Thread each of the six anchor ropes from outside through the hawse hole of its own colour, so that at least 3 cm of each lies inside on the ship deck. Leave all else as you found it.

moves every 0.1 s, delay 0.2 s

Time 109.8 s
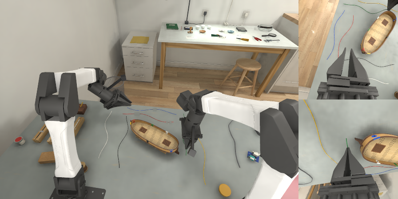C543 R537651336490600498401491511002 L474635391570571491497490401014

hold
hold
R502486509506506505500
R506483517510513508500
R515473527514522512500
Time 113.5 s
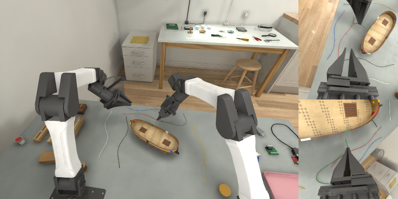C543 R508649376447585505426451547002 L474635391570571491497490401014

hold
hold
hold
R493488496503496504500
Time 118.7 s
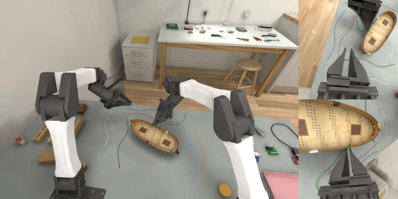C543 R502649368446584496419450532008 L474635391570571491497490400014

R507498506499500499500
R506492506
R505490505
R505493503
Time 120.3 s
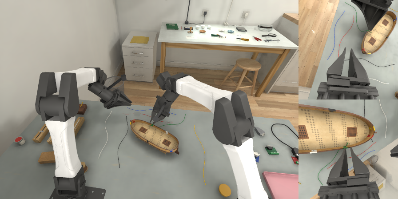C543 R498643366459591507413459529014 L474635391570571491497490400014

R508516496510512472500
R509512500509511477500
R509509504507509483500
hold
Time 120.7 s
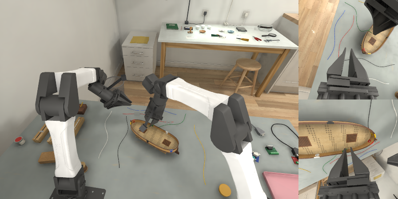C543 R496644362482596520408477531014 L474635391570571491497490400014

hold
hold
R507500508504504498500
R507494514507505501500
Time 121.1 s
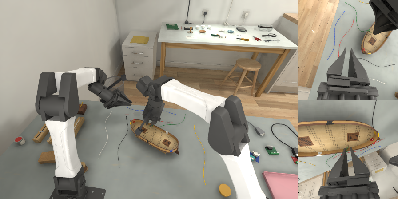C543 R497645363492596525408483535014 L474635391570571491497490400014

R507497515508505502500
R505501513
R500499510
R494496509507502503500
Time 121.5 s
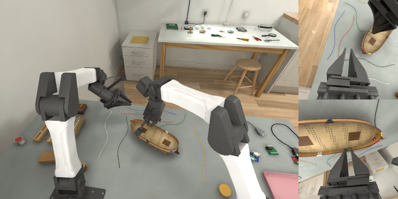C543 R499647364494596526408484536014 L474635391570571491497490400014

R492492508
R493490507507501503500
hold
hold
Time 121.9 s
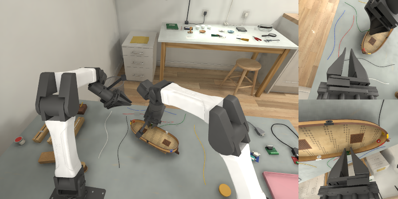C543 R498649364493596528408483536014 L474635391570571491497491400014

R498491504505501502497
R498491504505501502496
hold
R498490504505501502497
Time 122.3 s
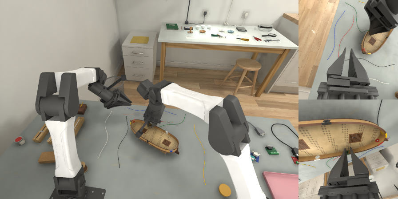C543 R498649365493596529408483536009 L474635391570571491497491400014

hold
R498489505505501502497
hold
hold
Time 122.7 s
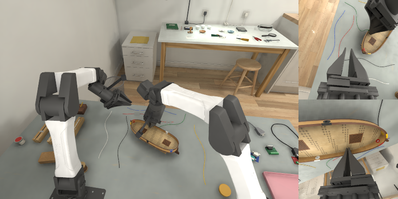C543 R498650365493596529408482536000 L474635391570571491497491400014

hold
R499488502
R501487498
R503486492
R506484484
R507484478
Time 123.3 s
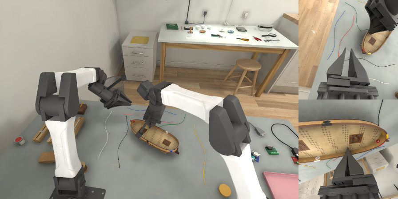C543 R499650363493596529408482536000 L474635391570571491497491400014

R506485475
R506487476
R506491480
R506493485
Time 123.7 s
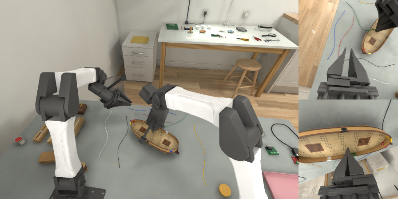C543 R502649355494596528408483536000 L474635391570571491497491400014

R505493491505502502514
R503487496
R501481499504502502500
R500480501
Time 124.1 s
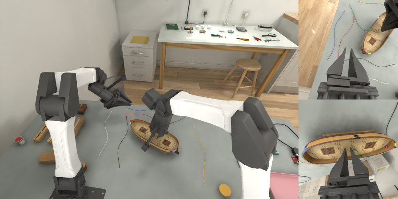C543 R505649350494596528408484536014 L474635391570571491497491400014

R501481501
R501480500
R501477500
R502469499
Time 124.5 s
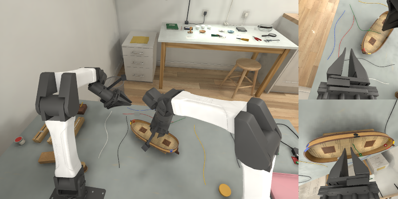C543 R505648350493596529408483536014 L474635391570571491497491400014

R502460500
R502458500
R503461499
R504470498
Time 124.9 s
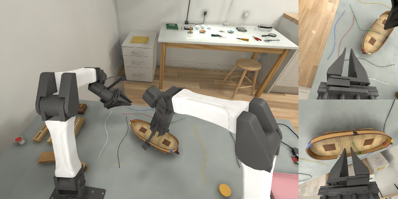C543 R505643350493595529408482536014 L474635391570571491497491400014

R505479497
hold
hold
R501484508502506507500 L499508502502506503506
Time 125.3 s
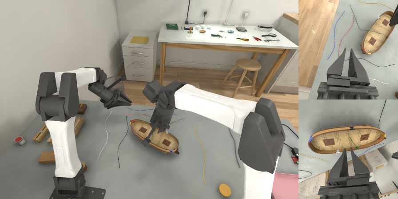C543 R505639350493595529408482536014 L474635391570571491497491400014

R499483517501511514500 L499509502507513504500
R501479528499519522500 L497512503514522505500
R504477539497527529500 L495515502521530507500
R508486546493532532500 L494517499524537508500
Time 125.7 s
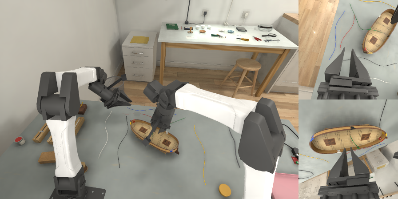C543 R506638352490595528412479542014 L474635393568573491491496400020

R508495549489534534500 L493519496526542509500
R504489553488534537500 L492519495527545509500
R500478557488533540500 L492519493526547509500
R499474558486531541500 L491519492525548509500
